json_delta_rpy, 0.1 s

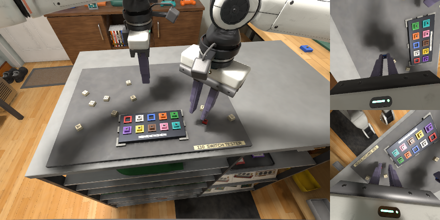R 400 -95 81, 0 1 -100, 64 77 1, 25. L 545 64 80, 1 0 -100, -100 -3 -1, 15. Base. Head 0 52. Camera 145 0 412, 62 0 -79, 0 -100 0

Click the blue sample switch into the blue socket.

{"right": {"position": {"x": 1.9, "y": -8.4, "z": -7.7}, "rotation": {"roll": 0.1, "pitch": 0.0, "yaw": 3.7}}, "left": {"position": {"x": -26.8, "y": -4.1, "z": 0.4}, "rotation": {"roll": 0.1, "pitch": 0.1, "yaw": 1.1}, "grip": 0.10}}
